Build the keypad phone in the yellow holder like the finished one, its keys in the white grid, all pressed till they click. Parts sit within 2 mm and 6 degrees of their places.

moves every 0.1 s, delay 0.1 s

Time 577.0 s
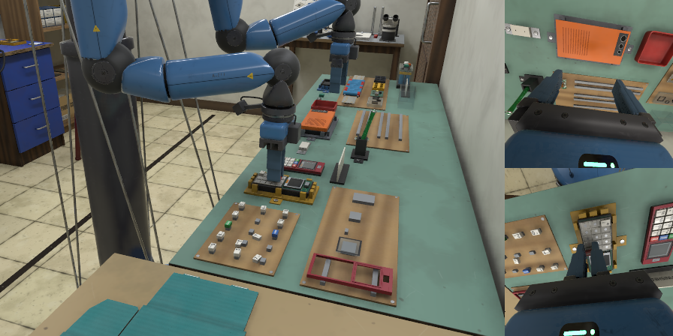C525 R516599452500600500530500595014e436540445 L565577557500600500534500594094e488539548

hold
R500500500
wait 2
R500504500500501500500
R500509500
R500512500
R500511500
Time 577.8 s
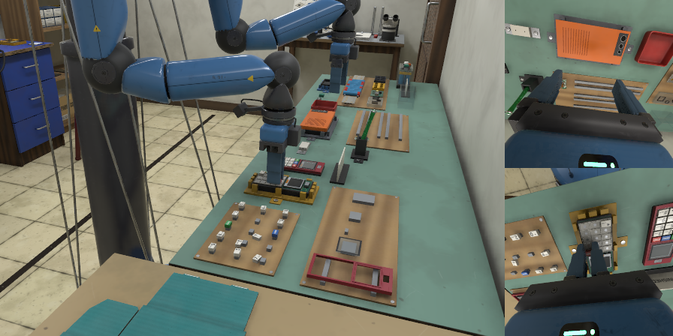C525 R516601452500600500531500595014e436540445 L565576557500600500534500594094e488539548

R499510500 L500500500
hold
hold
R499510500
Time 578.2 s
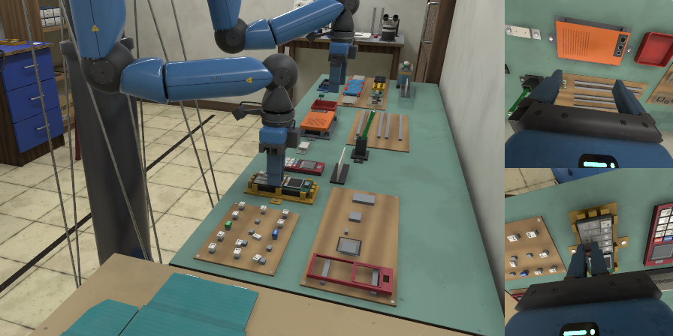C525 R516602452501600499531500595014e436540445 L564576557500600500534500594094e488539548

hold
hold
R499505500
R499501500501500501510
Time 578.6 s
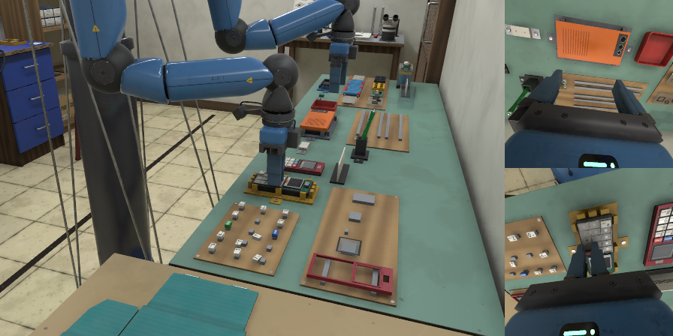C525 R516602452501600499531500595014e436540445 L564576557500600500534500594094e488539548

R499500500501500501506
hold
hold
hold
